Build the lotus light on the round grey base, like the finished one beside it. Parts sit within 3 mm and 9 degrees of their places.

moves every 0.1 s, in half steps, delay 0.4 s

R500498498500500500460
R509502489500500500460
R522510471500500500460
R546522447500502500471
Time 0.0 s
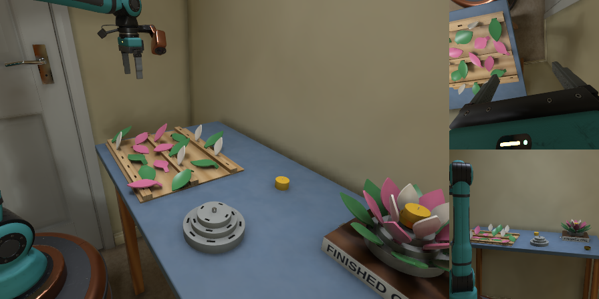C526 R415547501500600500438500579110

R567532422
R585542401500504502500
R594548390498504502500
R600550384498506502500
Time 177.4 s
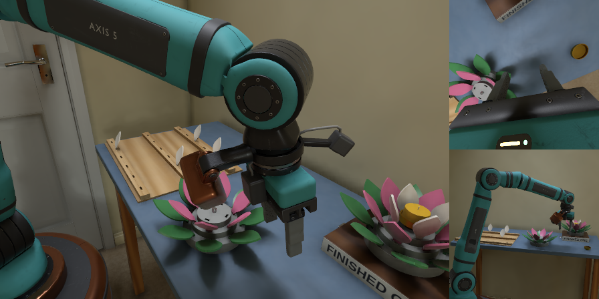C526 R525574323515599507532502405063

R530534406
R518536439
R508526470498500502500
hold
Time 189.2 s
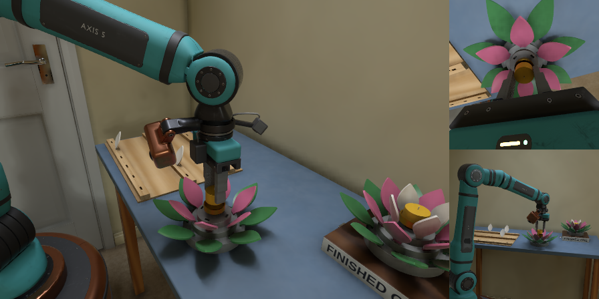C526 R496580363500600500548500412037

R498510500
R498510500
R498512500
R498512500
R498508502
hold
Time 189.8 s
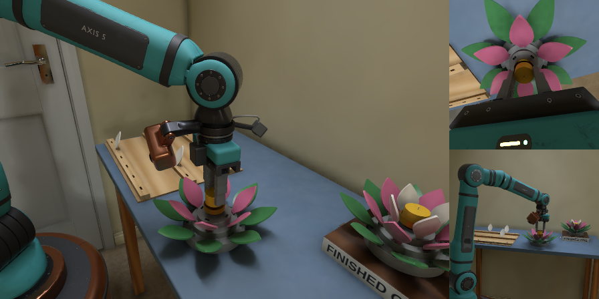C526 R496581363500600500548500412037

hold
R496498500
hold
hold
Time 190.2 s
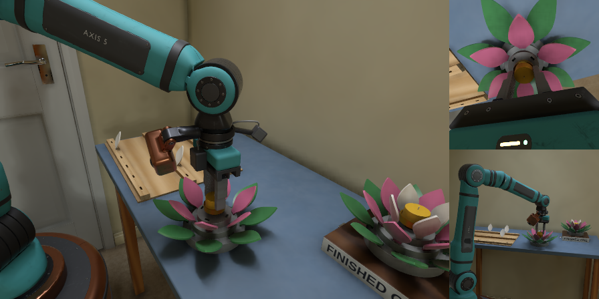C526 R496584363500600500547500412037

hold
R498498500498500500510
R498498500498500500506
hold
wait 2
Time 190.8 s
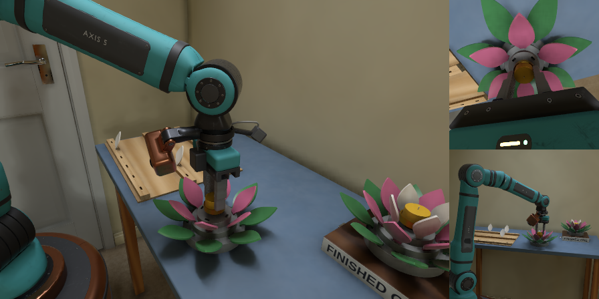C526 R496584363500600500547500412038

hold
R498478500
R498458502
R493442508
R491442515500498500500
R486452527502490500500
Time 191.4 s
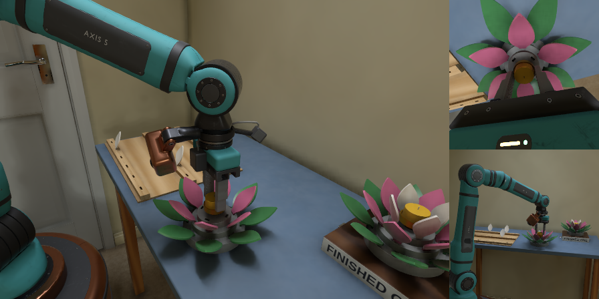C526 R496584363500600499547500412043

R483464537500478500500
R479474547500462500500
R476482553500448500504
R472490558500432500500
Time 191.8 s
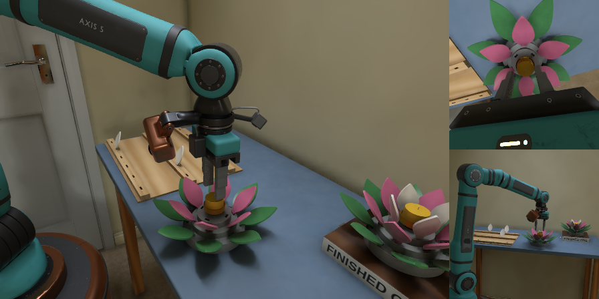C526 R495575364500600499548500412043

R470494566500416500500
R467498568500404502500
R467502568500398502500
R470504566500396502500
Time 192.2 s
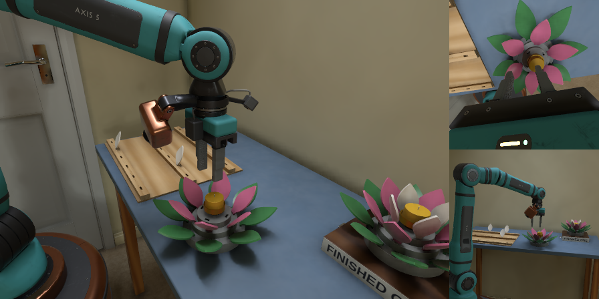C526 R492571372500600499568500426047

R470504564502394502500
R470504562502394502500
R472504560502394502500
R472504558502396502500
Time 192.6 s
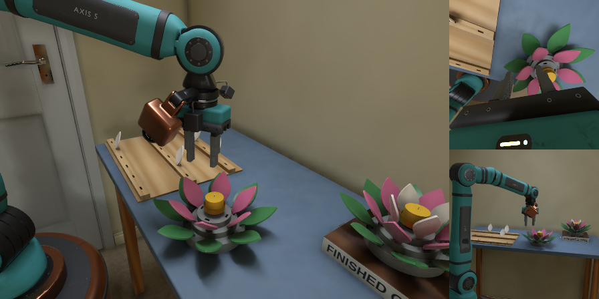C526 R487571384499600499597500475047

R472504558502396502500
R472504558502394502500
R472504560502394502500
R472504562502394502500
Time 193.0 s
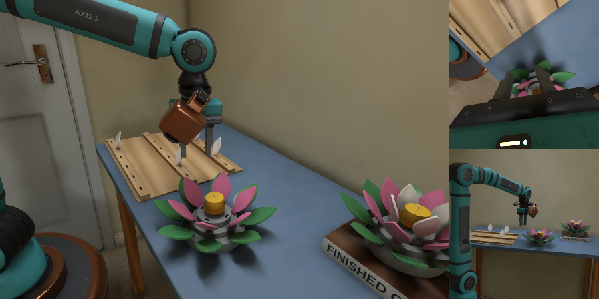C526 R482572395499600499592502538047

R472504562502394502500
R470506566502396502500
R467506568504396502500
R465506574504400502500
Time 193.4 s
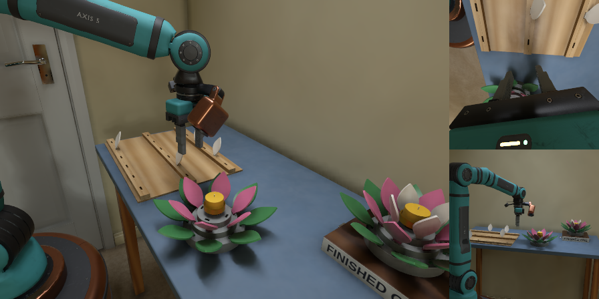C526 R478574405498600498551503586047

R465506574504406502500
R469506568502422502500
R474506556502442502500
R484502535502468502500
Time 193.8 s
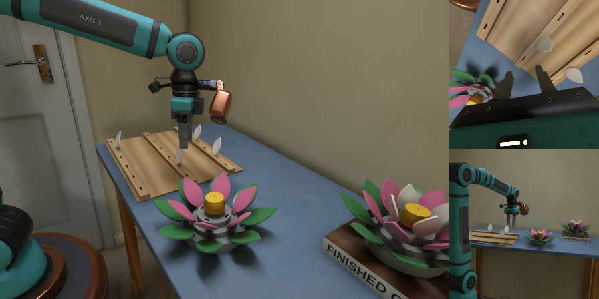C526 R473575417498600498490502599047

hold
hold
hold
R498522498
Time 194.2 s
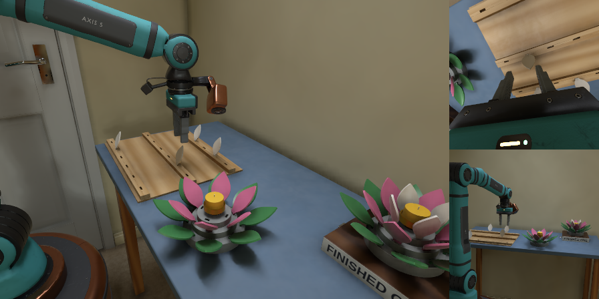C526 R468576428497600497447501585047

R496548498
R494572496
R494578496
R494568496
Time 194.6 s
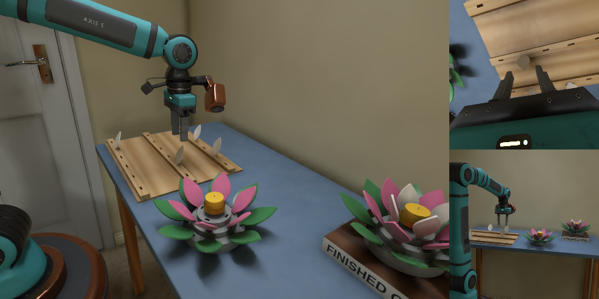C526 R468577429497600498445500583047

R496550498
R498526500
R498510500
R498502500
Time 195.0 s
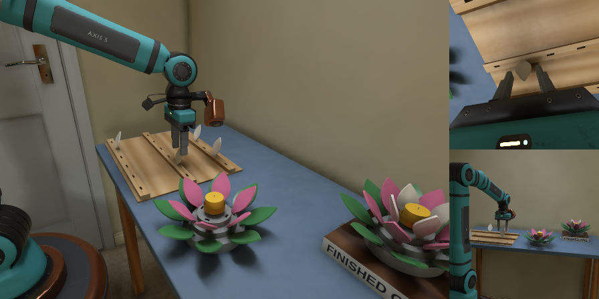C526 R467590429497600498445500584047

hold
R498498500500500500482
hold
hold
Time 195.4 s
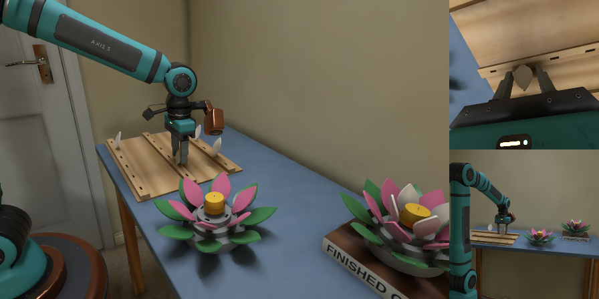C526 R467594429497600498445500584047

hold
hold
hold
hold
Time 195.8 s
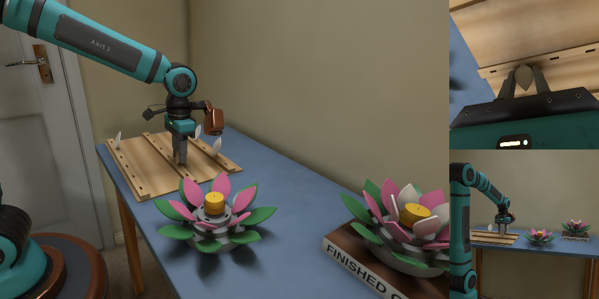C526 R467594429497600498445500584033

R500476500
R500452498
R502426496
R509412487500498500500
R529416454496490502500
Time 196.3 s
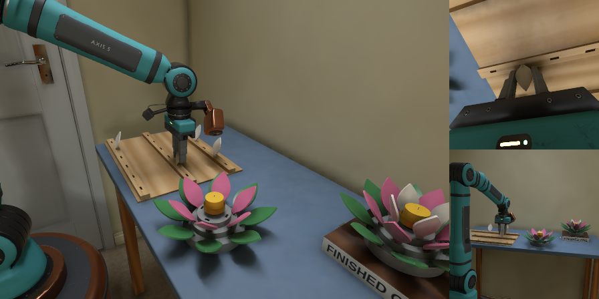C526 R467593429497600498445500584031

R552428417492480503500
R568446386485470509500
R577456373483462511500
R579464367481456515500
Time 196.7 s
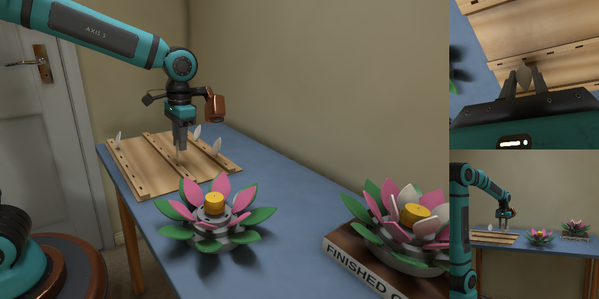C526 R469580426497600497444500583031

R579468365481454515500
R579476365481456517500
R579488367481460515500
R574516379485468513500
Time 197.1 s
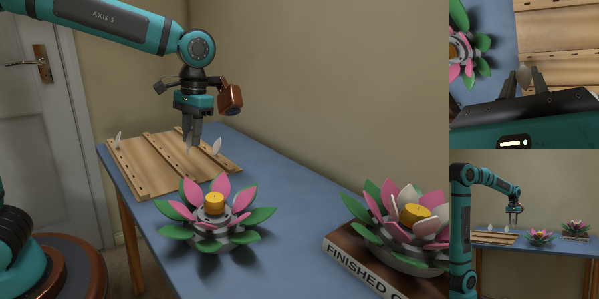C526 R482571406492599488428503569031

R563540396489476511500
R543554429
R523554461
R507538484
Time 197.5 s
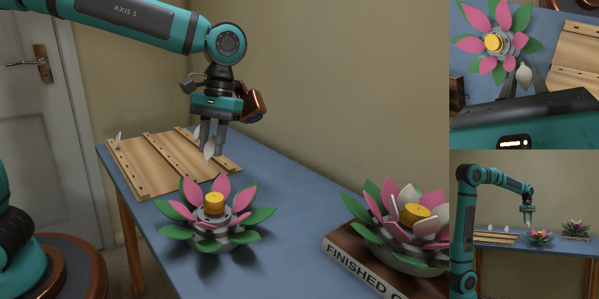C526 R495569383488596476413501549031

R500518496498498498500
hold
hold
hold
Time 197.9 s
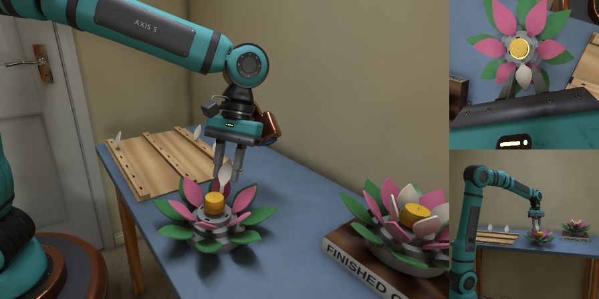C526 R501578374486595473410499544031

R496502500502502500500
R496508500504502502500
R496512500504502502500
R498512500
R498512500502502500500
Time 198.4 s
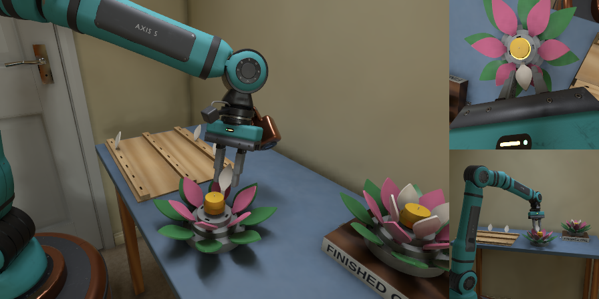C526 R501579373487595472410500544031

R498512500
R498510500
R498508500502500498500
R496504496515500493500
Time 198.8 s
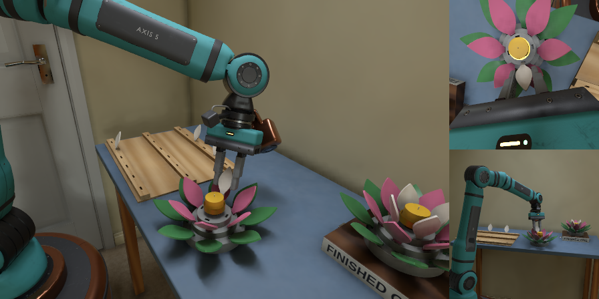C526 R501582373485596474411498545031

R492500493527500486500
R493496489535500482500
R491496489537500480500
R495500492531500486500
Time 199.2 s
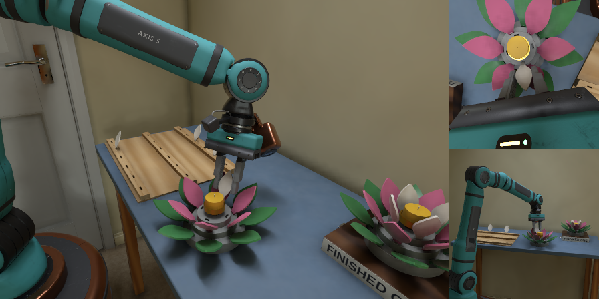C526 R501584373486596476411498545031

R496504494521500489500
R496508498510500495500
R496510500
hold
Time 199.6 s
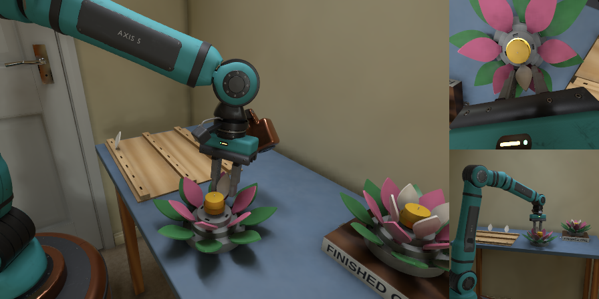C526 R500584372495600496411498545031

R498502500
hold
hold
R498500500500500500515
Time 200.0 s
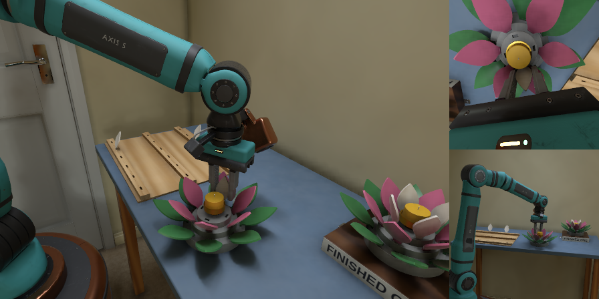C526 R500586371499600502411498545031

hold
hold
hold
hold
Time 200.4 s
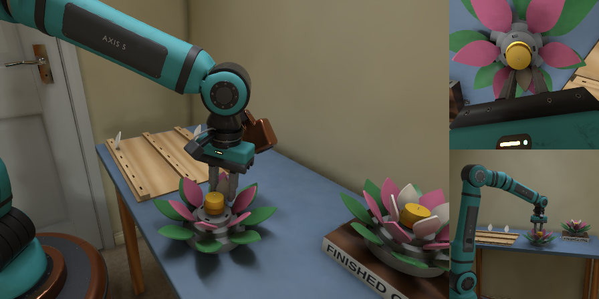C526 R500586371499600502411498545032

hold
R498476500
R498456502
R498440506
R497438512
R497444522
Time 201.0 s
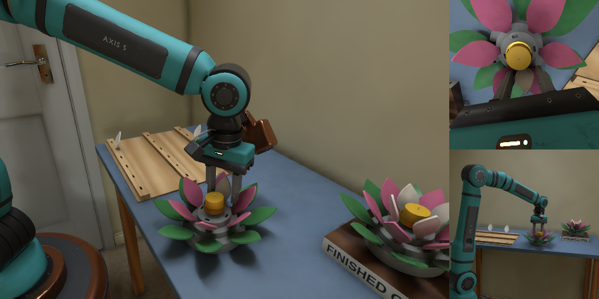C526 R500586371498600502411498545046

R496450534500502500500
R493460548500504500500
R492468558500508500500
R491478572498512500500
